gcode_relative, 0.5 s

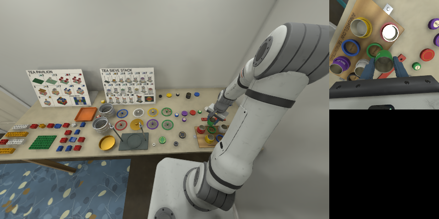R 450 -98 103, 1 1 -100, 61 79 1, 43. Base. Head 8 51. Camera -1 161 731, 62 9 -78, 14 -99 0

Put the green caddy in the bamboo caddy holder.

G91 G1 X-13.6 Y-15.0 Z0.1 A0.0 B0.0 C0.0 S31.7
